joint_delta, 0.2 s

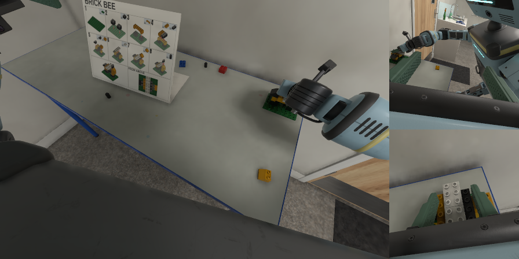R joints 104 37 -82 97 -162 77 83, 697 -228 80, 81 -22 -55, -27 -96 0, 57. L joints 65 52 16 105 -33 95 -36, 377 323 370, -13 -99 -7, -99 13 0, 110. Torso joints 315. Base. Camera 210 18 451, 52 14 -84, 26 -97 0

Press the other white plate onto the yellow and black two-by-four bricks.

R502501502502503502498500 B500500500
